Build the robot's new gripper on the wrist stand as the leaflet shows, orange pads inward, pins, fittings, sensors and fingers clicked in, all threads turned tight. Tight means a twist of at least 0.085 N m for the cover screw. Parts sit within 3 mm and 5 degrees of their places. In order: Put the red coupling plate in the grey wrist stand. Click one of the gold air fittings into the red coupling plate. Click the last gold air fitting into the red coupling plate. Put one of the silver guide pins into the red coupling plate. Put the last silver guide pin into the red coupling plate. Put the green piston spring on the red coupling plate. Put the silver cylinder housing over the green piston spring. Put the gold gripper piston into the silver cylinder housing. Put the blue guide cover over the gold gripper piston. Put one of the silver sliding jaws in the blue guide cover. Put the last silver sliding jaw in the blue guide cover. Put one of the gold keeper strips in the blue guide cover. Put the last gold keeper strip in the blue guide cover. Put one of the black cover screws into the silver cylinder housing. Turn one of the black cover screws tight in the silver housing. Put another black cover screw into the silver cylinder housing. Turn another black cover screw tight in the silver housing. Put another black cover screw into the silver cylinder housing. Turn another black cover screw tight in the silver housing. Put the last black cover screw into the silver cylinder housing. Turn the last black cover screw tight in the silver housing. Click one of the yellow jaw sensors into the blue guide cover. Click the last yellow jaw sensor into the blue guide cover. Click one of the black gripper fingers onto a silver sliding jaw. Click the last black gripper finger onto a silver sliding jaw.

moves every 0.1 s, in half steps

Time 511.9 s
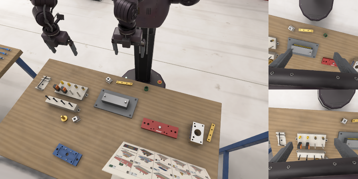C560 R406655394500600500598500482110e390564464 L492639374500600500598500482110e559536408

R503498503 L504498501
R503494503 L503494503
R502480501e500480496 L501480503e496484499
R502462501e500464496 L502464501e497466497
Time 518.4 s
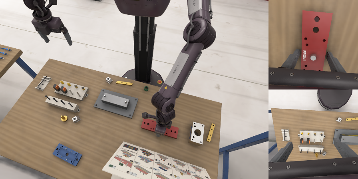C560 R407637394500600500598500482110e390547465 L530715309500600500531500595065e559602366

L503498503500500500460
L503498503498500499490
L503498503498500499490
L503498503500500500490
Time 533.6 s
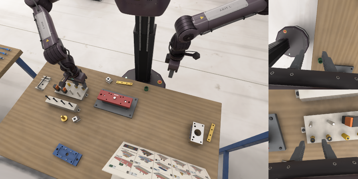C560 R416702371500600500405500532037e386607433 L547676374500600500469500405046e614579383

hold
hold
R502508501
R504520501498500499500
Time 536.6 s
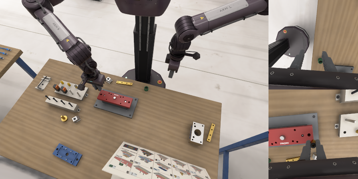C560 R449689357500600500405500532013e398597409 L547676373500600500469500405046e614579383

R591482465e569464428
R591486465e575476435
R594490464e581492442
R593494466e585502447
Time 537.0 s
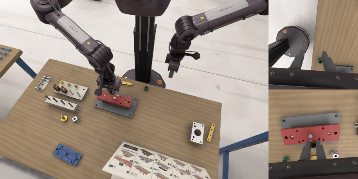C560 R470687349500600500405500532013e415592395 L547676373500600500469500405046e614579383

R591498465e586504456 Le497494497
R586504467e590494462
R570512476e580496471
R548516482
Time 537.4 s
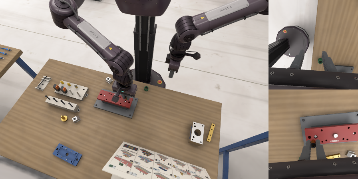C560 R487689342500600500405500532013e433591387 L547676373500600500469500405046e614578383

R523520492
R502520501
R495512502
hold
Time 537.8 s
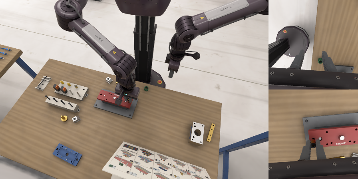C560 R489692341500600500405500532013e437593386 L547676374500600500469500405046e614578383

hold
R500498504
hold
R500504506
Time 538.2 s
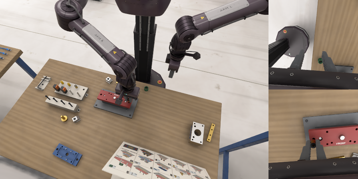C560 R489692341500600500405500532013e437594386 L547676374500600500469500405046e614578383

R502510507
R500512506
R499510504
R499512504
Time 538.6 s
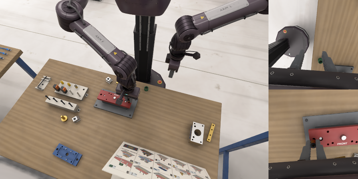C560 R490694342500600500405500532013e438595386 L547676374500600500469500405046e614578383

R499514504
R497516503
hold
hold
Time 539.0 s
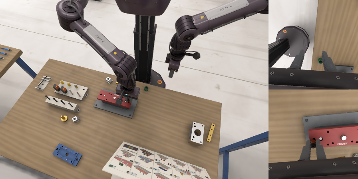C560 R490694342501600500405501532013e438595386 L547676374500600500469500405046e614578383

hold
R499504504
R499496504
R498494506
hold
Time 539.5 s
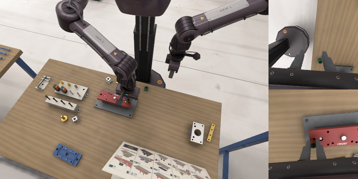C560 R490694342500600500405500532013e438595386 L547676373500600500469500405046e614578383

R498498506
R499502504
R497506503
R497506501
